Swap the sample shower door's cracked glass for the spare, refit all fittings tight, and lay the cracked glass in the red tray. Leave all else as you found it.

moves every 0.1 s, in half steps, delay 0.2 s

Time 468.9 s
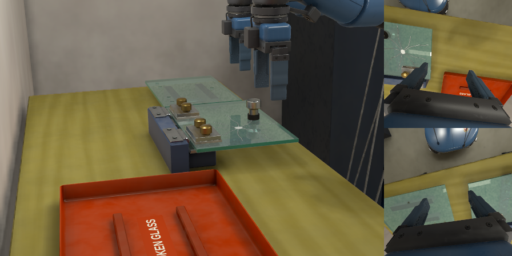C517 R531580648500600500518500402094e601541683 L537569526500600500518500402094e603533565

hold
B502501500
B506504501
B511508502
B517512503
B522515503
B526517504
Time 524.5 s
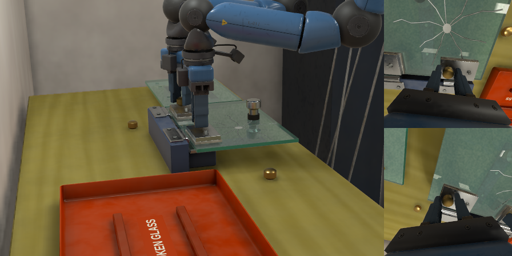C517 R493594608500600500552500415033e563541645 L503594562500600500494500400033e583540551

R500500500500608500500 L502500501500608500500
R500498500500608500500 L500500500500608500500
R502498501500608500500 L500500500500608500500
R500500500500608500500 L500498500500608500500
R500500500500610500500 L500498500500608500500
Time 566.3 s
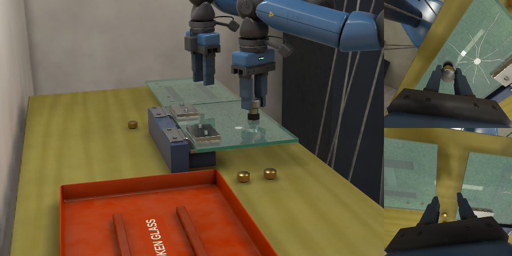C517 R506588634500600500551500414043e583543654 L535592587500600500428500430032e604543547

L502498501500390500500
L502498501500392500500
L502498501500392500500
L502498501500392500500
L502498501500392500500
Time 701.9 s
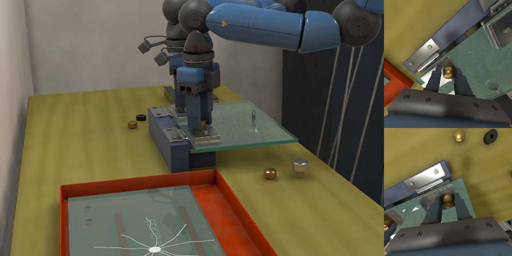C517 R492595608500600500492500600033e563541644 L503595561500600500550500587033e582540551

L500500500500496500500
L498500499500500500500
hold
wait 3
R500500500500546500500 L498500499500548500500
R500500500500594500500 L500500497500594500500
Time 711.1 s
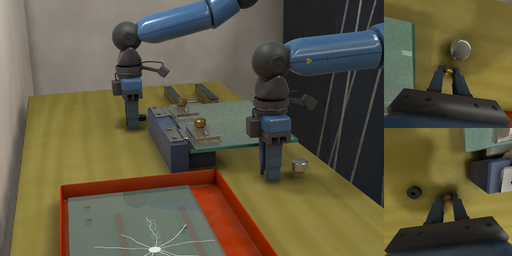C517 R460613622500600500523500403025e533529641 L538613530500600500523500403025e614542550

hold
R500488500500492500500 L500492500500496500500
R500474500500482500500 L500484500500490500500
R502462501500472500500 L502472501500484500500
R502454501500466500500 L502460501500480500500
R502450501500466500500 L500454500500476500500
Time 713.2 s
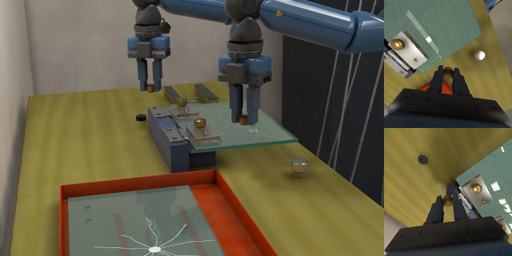C517 R475586611500600500598500481025e548536640 L525586538500600500586500449025e604543548

R538500472500464500500 L461498525500476500500
R540500473500466500500 L461500525500476500500
R541500471500466500500 L461500523502476501500
R538500472500466500500 L465500521502480501500
R538502472500466500500 L469504519500478500500
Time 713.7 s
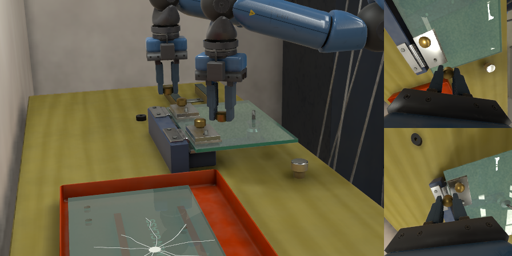C517 R486586602500600500599500515025e555538640 L514587545500600500596500471025e593542547

R538504472498468499500 L472508519500476500500
R528510479498468499500 L483512512500480500500
R517516488500468500500 L493516505500484500500
R509518495500480500500 L499516502
R504518498500492500500 L500512500
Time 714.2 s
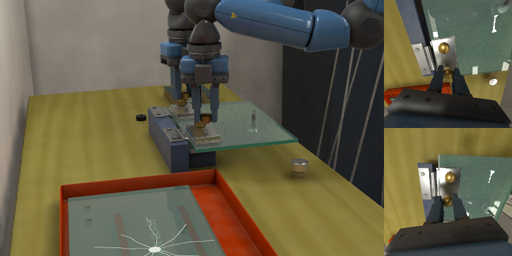C517 R495589595500600500587500549025e561540640 L507590549500600500600500493025e586541548

R500510500500496500500
L500502500500498500500
hold
L500498500
hold
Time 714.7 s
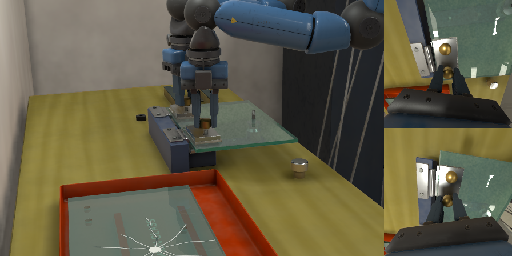C517 R496591595500600500585500553025e561540640 L506592549500600500600500494025e586541548

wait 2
R500500500 L501500498
R501504498 L501502498
R501506498 L500506500
R502508501 L500510500
R502510501 L500510500
R500510500 L502508501
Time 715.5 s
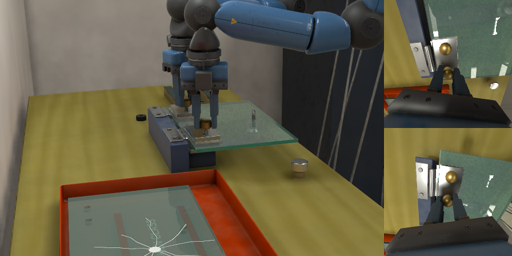C517 R496592595500600500585500553025e561540640 L506592549500600500600500494025e586541548

hold
L500502500
hold
hold
R501504498500546500500 L500502500500546500500
R501504498500590500500 L500502500500590500500
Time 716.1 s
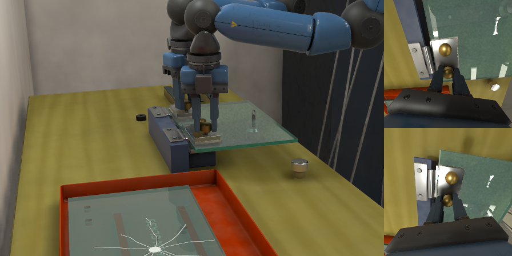C517 R496594595500600500585500553025e561540640 L506594549500600500600500494025e586541548

R501504498500604500500 L500502500500604500500
R501504498500606500500 L500502500502606501500
R501502498500606500500 L500502500502604501500
R501502498500606500500 L500502500500604500500
R501502498500606500500 L501502498500606500500
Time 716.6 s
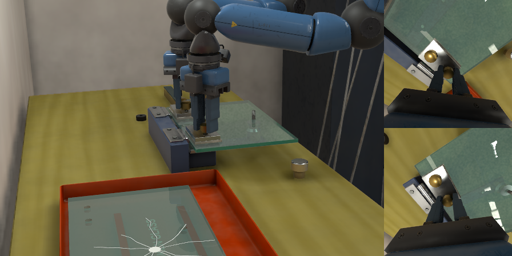C517 R495594595500600500598500481025e561540640 L506594549500600500569500428025e586541548

R501502498500606500500 L501502498500606500500
R501502498500606500500 L501502498500606500500
R501502498500606500500 L501502498500606500500
R501502498500606500500 L501502498500604500500
R501502498500606500500 L501502498500604500500
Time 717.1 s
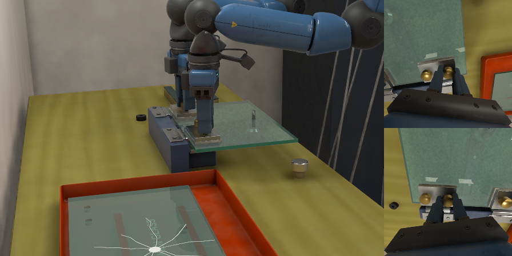C517 R495594595500600500536500407025e561540640 L506594549500600500475500403025e586541548

R501502498500606500500 L501502498500604500500
R501502498500606500500 L501502498500606500500
R501502498500606500500 L501502498500606500500
R501502498500606500500 L500502497500604500500
R501502498500606500500 L500502497500604500500
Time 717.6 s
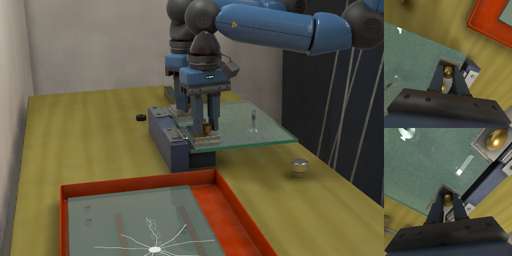C517 R495594595500600500440500420025e561540640 L506594549500600500405500469025e586541548

R501502498500606500500 L500502497500604500500
R501502498500606500500 L500502497500604500500
R501502498500606500500 L500502497500606500500
R501502498500606500500 L500502497499606502500
R501502498500598500510 L500502497499598502510
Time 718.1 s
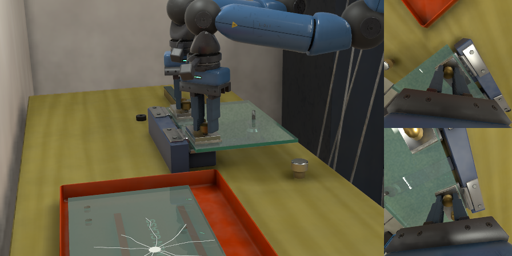C517 R495594595500600500400500508025e561540640 L507594549500600500423500564025e586541548

R501502498500560500508 L500502497500560500508
hold
hold
R498500499500500500500
L500500500500500500500
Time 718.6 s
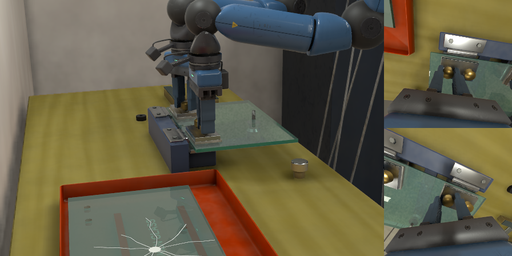C517 R496594595500600500427500569035e561540640 L507594549500600500480500598027e586541548

R500498500500492500500 L499498502500492500500
R502498501500454500500 L500498503500454500500
R502500501500414500500 L502498501500412500500
R502500501500396500500 L500500500500394500500
R500500500500392500500 L500500500500392500500
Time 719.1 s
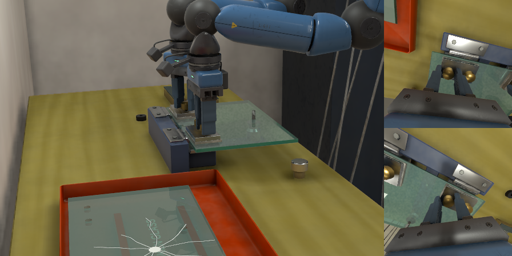C517 R496594595500600500418500557033e561540640 L506594549500600500465500594033e586541548

R500500500500390500500 L500500500500392500500
R500500500500390500500 L500500500500392500500
R500500500500392500500 L500500500500392500500
R500498500500392500500 L500500500500392500500
R500498500500392500500 L500500500500392500500
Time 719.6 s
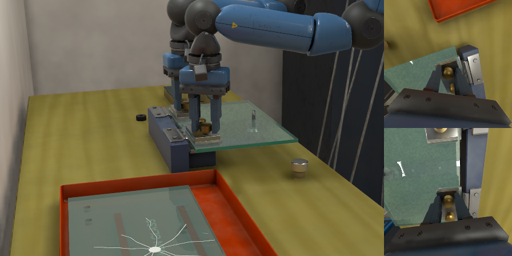C517 R496594595500600500409500458033e562540640 L506594549500600500402500518033e586541548

R500500500500392500500 L500498500501392498500
R500500500500392500500 L500498500501390498500
R500500500500392500500 L500500500500392500500
R500500500500392500500 L500500500500392500500
R500500500500392500500 L502500501500392500500
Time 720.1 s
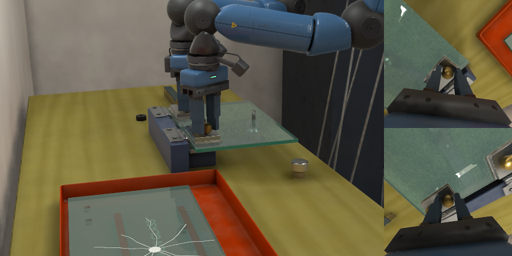C517 R496594595500600500490500400033e562540640 L506594549500600500435500424033e586541548

R500498500500392500500 L502500501500392500500
R500498500500390500500 L500500500500392500500
R500500500500392500500 L501498498500392500500
R502500501500392500500 L501498498500390500500
R502500501500392500500 L500500500500392500500
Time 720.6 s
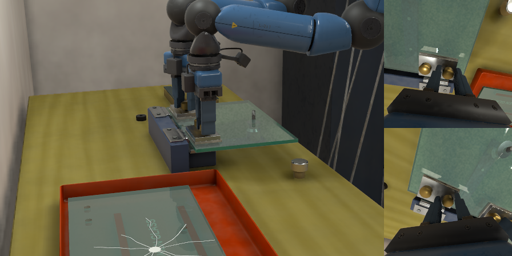C517 R495594595500600500581500442033e561540640 L506594549500600500533500405033e586541548

R501500498500392500500 L500500500500392500500
R500500500500390500500 L500500500500392500500
R500500500500392500500 L500500500500392500500
R500500500500392500500 L500500500500390500500
R500498500500392500500 L500498500500392500500
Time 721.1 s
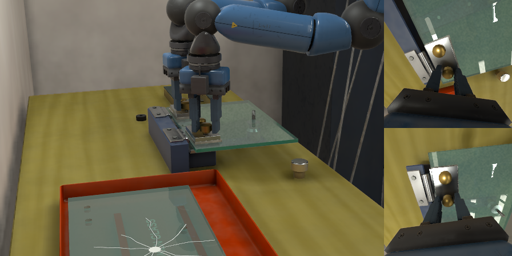C517 R496594595500600500586500551033e561540640 L506594549500600500600500491033e586541548

R500498500500392500500 L500498500500392500500
R500500500499392502500 L500500500500392500500
R502500501499392502500 L502500501500392500500
R502500501500400500480 L502500501499400502480
R500500500500438500500 L500500500499438502500
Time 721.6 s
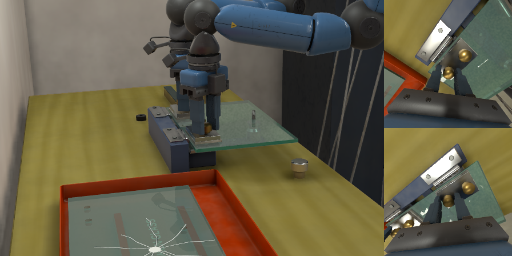C517 R495594595500600500510500599033e561540640 L506594549501600500565500576033e586541548

R501500498500478500500 L500500500500478500500
hold
R500498500
hold
hold
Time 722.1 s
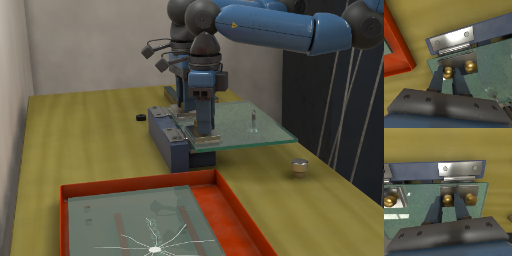C517 R496594595500600500462500593025e561540640 L507594549500600500522500598025e586541548

hold
hold
R498498499500546500500 L500498500500546500500
R498498499500592500500 L500500500500594500500
R498498499500608500500 L500500500500608500500
R498498499500610500500 L500498500500608500500
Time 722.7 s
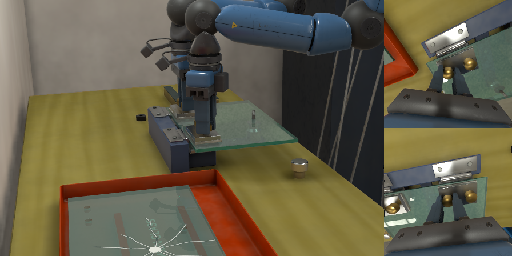C517 R496594595500600500486500599025e561540640 L507594549500600500546500589025e586541548

R500498500500608500500 L500498500500608500500
R500498500500608500500 L500498500500608500500
R500498500500608500500 L501498498500608500500
R500498500500608500500 L501498498500608500500
R500498500500610500500 L501500498500608500500
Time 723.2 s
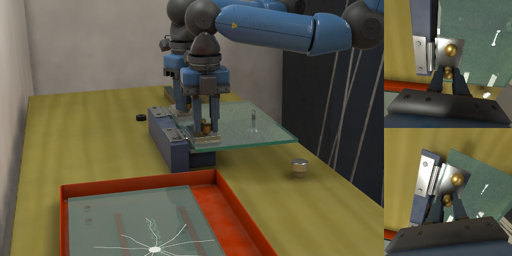C517 R496594595500600500579500562025e562540640 L506594549500600500600500506025e586541548

R500498500500610500500 L500500500500610500500
R502498501500608500500 L500498500500610500500
R502498501501608498500 L501498498500608500500
R502498501501608498500 L501498498500608500500
R502498501500608500500 L501498498500608500500
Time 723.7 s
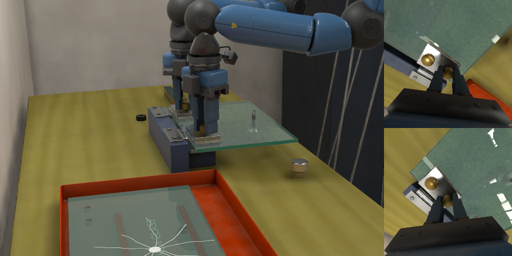C517 R495594595500600500593500463025e562540640 L506594549500600500555500416025e586541548

R503498500500608500500 L501498498500608500500
R503498500500610500500 L501498498500610500500
R503498500500610500500 L501498498500610500500
R503498500500608500500 L501498498500608500500
R503498500500608500500 L501498498500608500500
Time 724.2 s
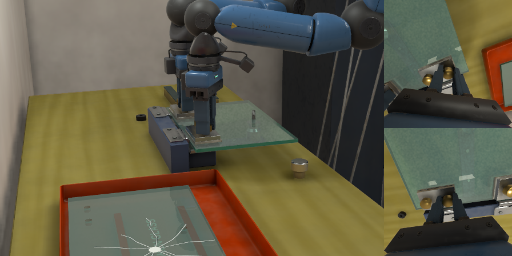C517 R495594595500600500514500401025e561540640 L506594549500600500455500411025e586541548

R503498500500608500500 L501498498500608500500
R503498500500608500500 L501498498500608500500
R501498498500608500500 L501498498500608500500
R501498498500608500500 L501498498500608500500
R503498497500608500500 L501498498500608500500
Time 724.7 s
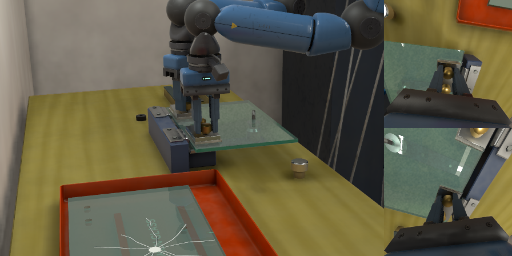C517 R495594595500600500422500438025e561540640 L506594549500600500400500494025e586541548

R501498498500608500500 L500498497500608500500
R501498498500610500500 L500498497500610500500
R501498498500610500500 L500498497500608500500
R500498497500600500510 L500498497500600500510
R500498497500562500508 L500498497500562500508
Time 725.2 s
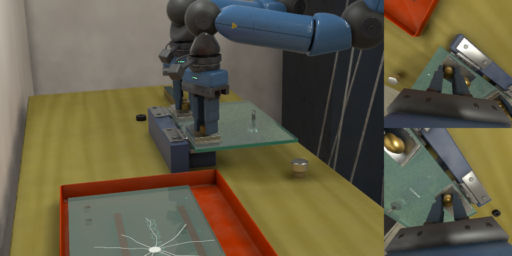C517 R496594595500600500407500537025e561540640 L507594549500600500445500583025e586541548

L500498497500522500500
hold
R501500498500500500500
L502500501
R502500501500492500500 L500500503500492500500
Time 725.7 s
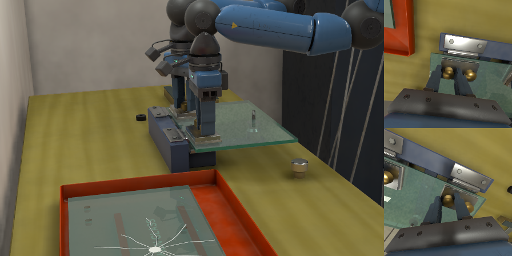C517 R495594595500600500427500569033e561540640 L506594549500600500481500598033e586541548

R500500503500454500500 L500500503500454500500
R500500503500412500500 L500500500500412500500
R500500500500394500500 L500500500500394500500
R501498498500392500500 L500500500500392500500
R501498498500392500500 L500498500500392500500
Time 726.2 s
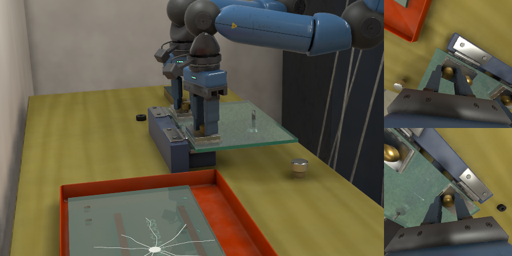C517 R496594595500600500402500520033e561540640 L506594549500600500431500572033e586541548

R500500500500392500500 L501498498500392500500
R500500500500392500500 L502500501500392500500
R500498500500392500500 L502500501500392500500
R500498500500392500500 L500500500500392500500
R500500500500392500500 L500500500500390500500
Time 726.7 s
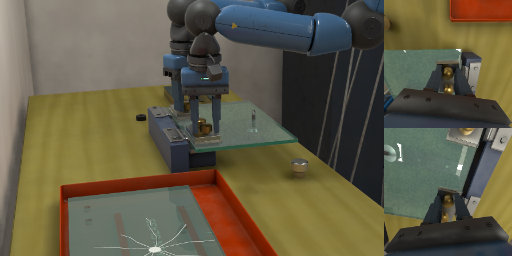C517 R496594595500600500426500433033e561540640 L506594549500600500401500487033e586541548

R500500500500392500500 L500498500500392500500
R500500500500392500500 L500498500500392500500
R500500500500390500500 L500500500500392500500
R502500501500390500500 L500500500500392500500
R502498501500392500500 L500498500500392500500
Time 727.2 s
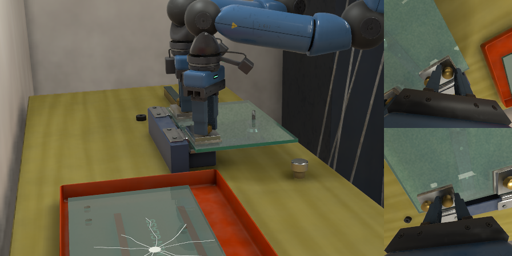C517 R496594595500600500521500402033e561540640 L506594549500600500461500408033e586541548

R500498500500392500500 L500498500502392501500
R500500500500392500500 L500500500502392501500
R500500500500392500500 L503500500500390500500
R500500500500392500500 L502500501500390500500
R500498500500392500500 L500500500500392500500
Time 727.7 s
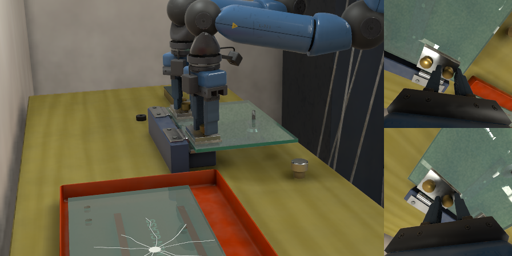C517 R496594595500600500595500470033e562540640 L506594549500600500560500420033e586541548

R500498500500392500500 L500500500501392498500
R500500500500392500500 L500500500500392500500
R500500500500390500500 L500500500500392500500
R500500500500390500500 L500498500500392500500
R502500501500392500500 L500498500500390500500
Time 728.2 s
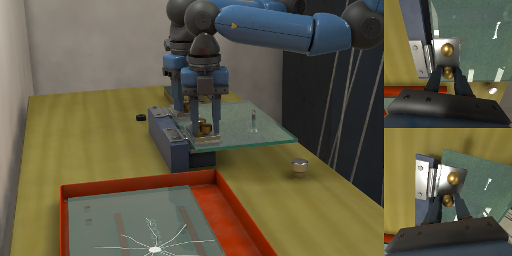C517 R496594595500600500574500567033e561540640 L506595549500600500599500512033e586541548

R502500501500392500500 L500498500500392500500
R500498500500392500500 L500500500500392500500
R500498500500400500480 L500500500499400502480
R500500500499438502500 L500500500499438502500
L502500501500478500500
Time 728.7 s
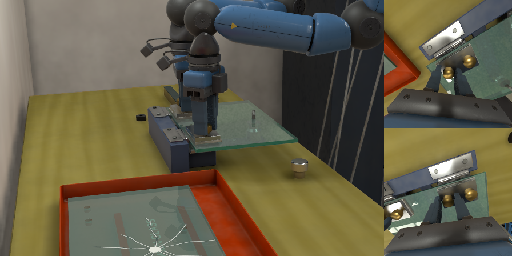C517 R495594595500600500480500598033e561540640 L506594549500600500540500592033e586541548

R500500500500498500500
hold
hold
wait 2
R501498498500546500500 L501498498500548500500
R501498498500592500500 L501500498500594500500
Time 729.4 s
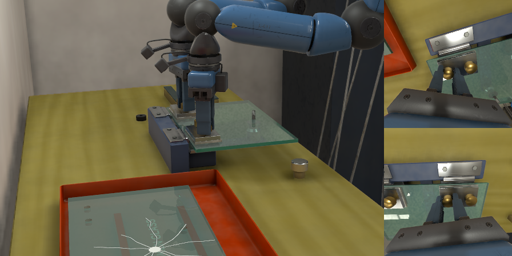C517 R496594595500600500463500593025e561540640 L506594549500600500522500598025e586541548

R501498498500606500500 L501500498500606500500
R501498498500608500500 L501498498500608500500
R501498498500610500500 L501498498500608500500
R501498498500608500500 L501498498500608500500
R501498498500608500500 L501500498500610500500
